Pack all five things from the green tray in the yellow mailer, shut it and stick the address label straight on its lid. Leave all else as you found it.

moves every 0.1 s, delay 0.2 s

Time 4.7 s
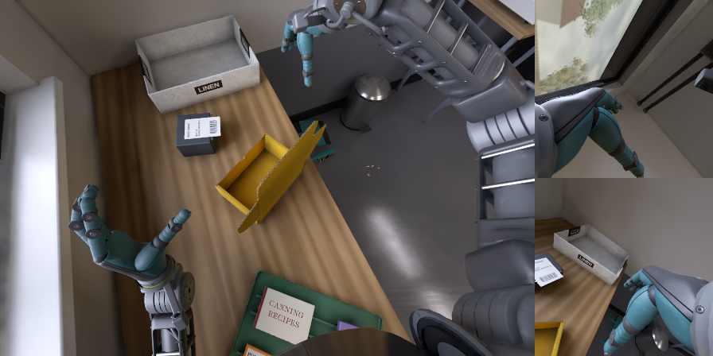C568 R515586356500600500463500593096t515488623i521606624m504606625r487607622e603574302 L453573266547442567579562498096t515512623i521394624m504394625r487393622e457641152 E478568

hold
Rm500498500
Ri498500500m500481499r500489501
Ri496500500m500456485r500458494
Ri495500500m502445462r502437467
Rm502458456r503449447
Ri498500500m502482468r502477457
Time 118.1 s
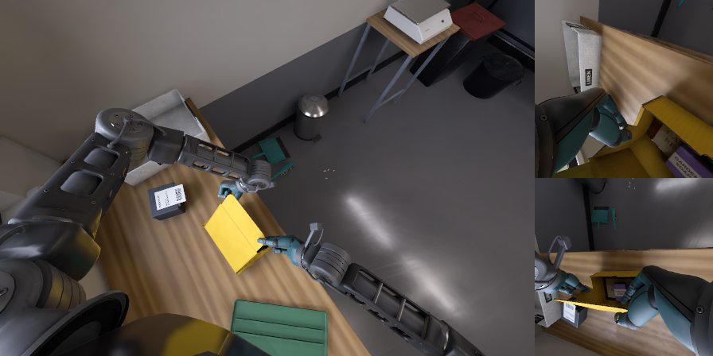C569 R497667265404525514527594522007t516531624i516563625m506543574r490541566e604620193 L461694296461562432561462430000t516462624i517448625m506455563r490457556e423598311 E526569

Rt499504500i500496500
Rt499504500i500496500
Rt500504500i500496500
Rt500504500i500496500
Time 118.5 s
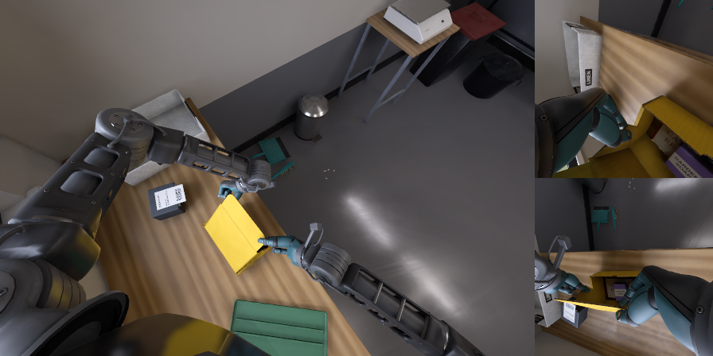C569 R497667265404525514527594522000t515536624i516559625m506543574r490541566e604620193 L461694296461562432561462430000t516462624i517448625m506455563r490457556e423598311 E526569

Rt500505500i500495500
Rt500499500i500495500
Rt501505498i501496498
Rt502514495i502488495m500500497r500500497
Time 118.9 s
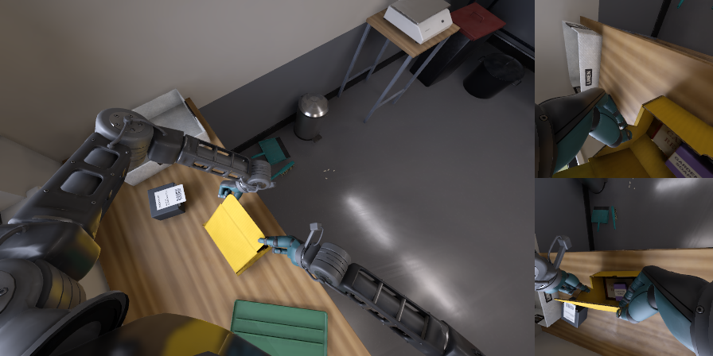C569 R497667265404525514527594522000t514538625i516555626m506543574r490541566e604620193 L461694296461562432561462430000t516462624i517448625m506455563r490457556e423598311 E526569

Rt503522491i504482491
Rt503522491i504481491m500500497r500500497
Ri504480491m500500497r500500497
Ri504481491m500500497
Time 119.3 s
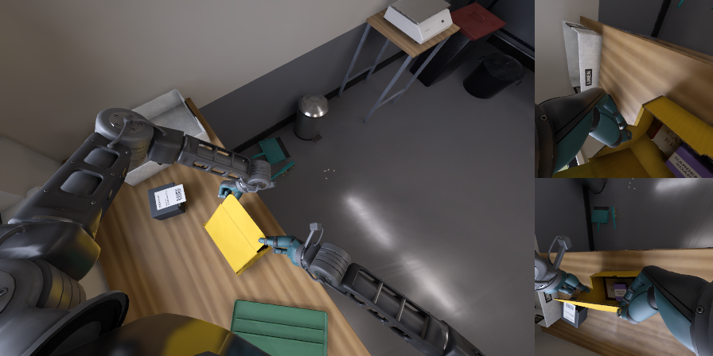C569 R497667265404525514528594522000t514540624i516553625m507544571r490541563e604620193 L461694296461562432561462430000t516462624i517448625m506455563r490457556e423598311 E526569

Rm500500497r500500497
Rm500500497r500500497
hold
Rm500500497r500501497
R500499499
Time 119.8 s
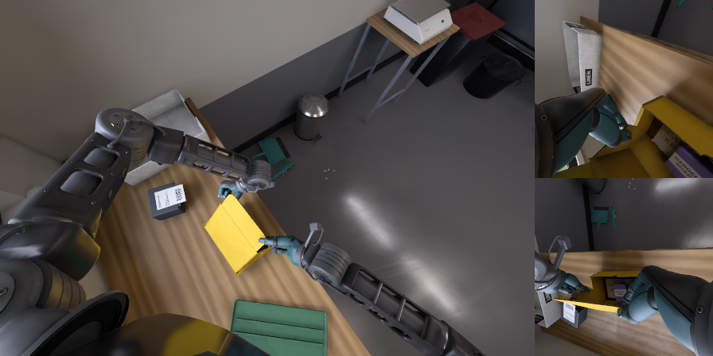C569 R497667265404525514528594522000t514540624i516553625m507544567r490541559e604620193 L461694296461562432561462430000t516462624i517448625m506455563r490457556e423598311 E526569

Rm500500497
Rm500501498r500501499
hold
hold
Lt500491497i501507498
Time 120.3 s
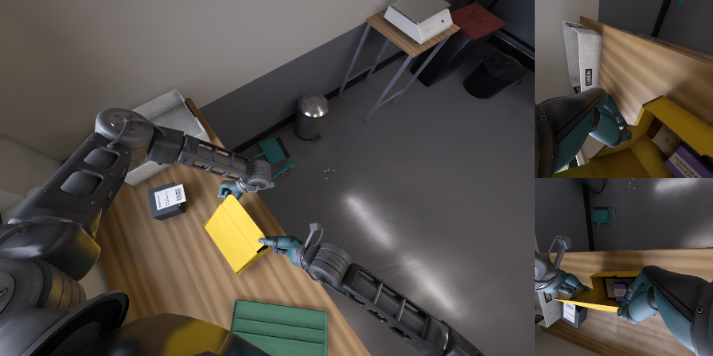C569 R497667265404525514528594522000t514540624i516554625m507545564r490542556e604620193 L461694296461562432561462430000t516462624i517448625m506455563r490457556e423598311 E526569

L501501500t501500500i500501500
L503500501t500502500i500498500
L506498504t500504500i499495500
L511494509t500510499i499487499m500501503r500501502
L515492513t499512500i498482499m500500504r500502506
L516491517t499507500i499488499m500501504r500502508
